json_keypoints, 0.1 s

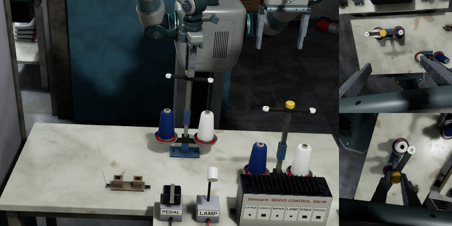R 498 -144 363, 0 0 -100, 99 13 0, 28. L 657 123 538, 0 0 -100, 0 -100 0, 128. Base. Camera 2170 -398 1169, -86 10 -50, 9 100 4
{"right": {"points": [498.0, -143.7, 482.6, 474.4, -146.7, 362.6, 522.0, -140.5, 362.7]}, "left": {"points": [657.5, 122.4, 657.7, 657.2, 48.6, 537.5, 657.3, 196.6, 537.8]}, "base": [0.0, 0.0, 0.000]}

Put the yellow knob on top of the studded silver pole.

{"right": {"points": [498.0, -143.9, 482.7, 466.4, -147.9, 362.7, 529.8, -139.7, 362.8]}, "left": {"points": [657.5, 122.8, 657.6, 657.3, 49.0, 537.5, 657.3, 197.0, 537.8]}}
